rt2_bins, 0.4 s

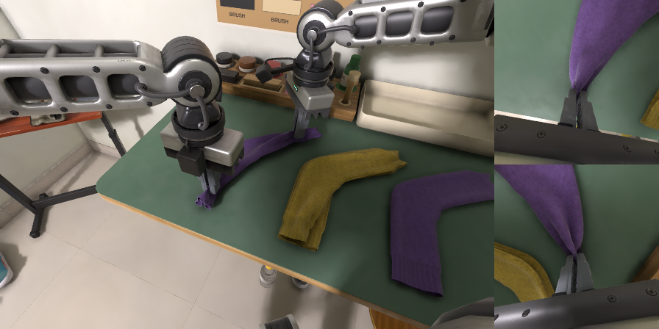R 477 -234 809, 0 1 -100, 100 -4 0, 4. L 380 -24 810, 0 0 -100, -59 -80 0, 4. Base. Head -15 48. Camera 116 -20 1149, 65 -17 -74, -26 -97 0

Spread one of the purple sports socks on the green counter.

0 128 128 165 126 128 128 241 128 128 165 128 128 128 242 128 128 128 128 128
